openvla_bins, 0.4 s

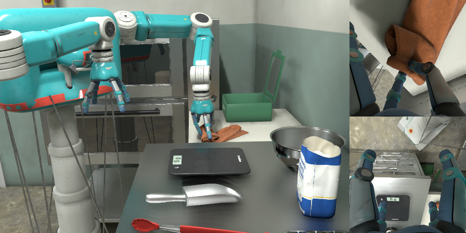R -197 -36 962, 4 96 29, 71 -23 66, 126, tips 0 -73 123, 72 0 123, 0 72 123, -72 0 123. L 108 56 1231, 7 95 30, 98 -12 13, 5, tips 0 10 125, 96 0 109, 0 -8 128, -94 0 110. Base. Camera 460, -4 -96 -29

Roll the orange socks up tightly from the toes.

128 128 128 128 128 128 255 128 128 128 128 128 128 128 128 128 128 128 128 144 111 132 113 88 166 0 128 109 110 122 128 132 128 150 96 135 128 134 128 128 128
